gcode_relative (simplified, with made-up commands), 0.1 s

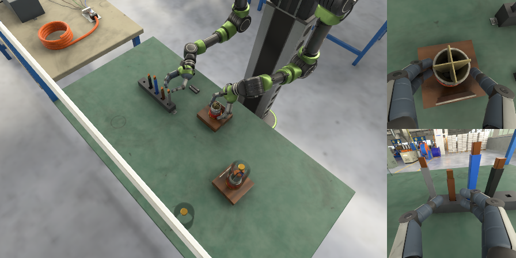R 566 -180 81, 98 3 -21, 4 -100 1, 31, tips 0 -25 145, 12 24 147, -12 24 146. L 486 70 54, 57 -14 -81, -25 -97 -1, 70, tips 0 44 145, 12 -43 146, -12 -44 146. Base. Camera 1062 469 1039, -37 -35 -86, -72 69 3

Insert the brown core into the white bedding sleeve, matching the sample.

T1 G91 G1 X7.1 Y-0.3 Z-4.0 A0.0 B0.1 C-0.5 S31.2
T2 G91 G1 X-4.4 Y0.7 Z7.1 A0.0 B0.0 C0.0 S70.7
